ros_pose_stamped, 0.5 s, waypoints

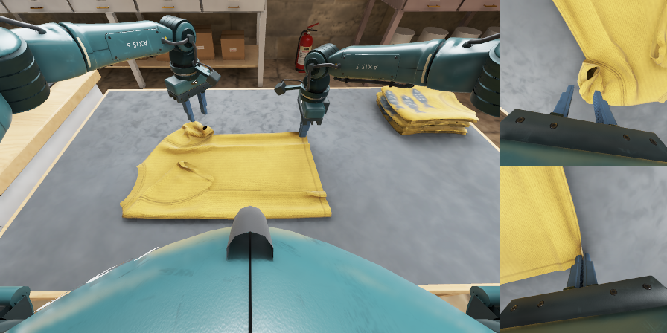R 568 -160 861, 0 0 -100, 100 0 0, 2. L 601 156 904, 0 0 -100, -73 69 0, 36. Base. Head 0 52. Camera 104 0 1282, 62 0 -79, 0 -100 0
right_pose: {position: {x: 0.5679, y: -0.1605, z: 0.8614}, orientation: {x: 0.708, y: 0.706, z: 0.000, w: 0.000}}
right_gripper: {position: 0.0021}
left_pose: {position: {x: 0.6008, y: 0.1564, z: 0.9043}, orientation: {x: -0.395, y: 0.919, z: -0.001, w: 0.000}}
left_gripper: {position: 0.0365}
base: {forward: 0.0000, left: 0.0000, turn_left: 0.000}
head: {pan: 0.000, tilt: 0.906}

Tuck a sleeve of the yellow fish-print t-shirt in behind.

right_pose: {position: {x: 0.5680, y: -0.1604, z: 0.8614}, orientation: {x: 0.708, y: 0.706, z: 0.000, w: 0.001}}
right_gripper: {position: 0.0000}
left_pose: {position: {x: 0.5931, y: 0.1489, z: 0.8875}, orientation: {x: -0.331, y: 0.943, z: 0.001, w: -0.003}}
